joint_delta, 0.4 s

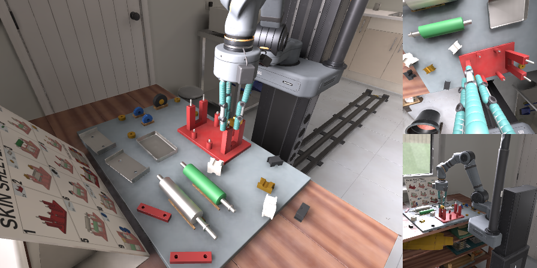R joints -9 -13 19 108 -17 62 -26, 523 151 135, -1 0 -100, 51 -86 0, 28. Torso joints 745. Base. Camera 914 474 467, -54 -60 -60, -76 65 3

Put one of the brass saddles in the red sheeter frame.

R500499501507503491503489 B500500500
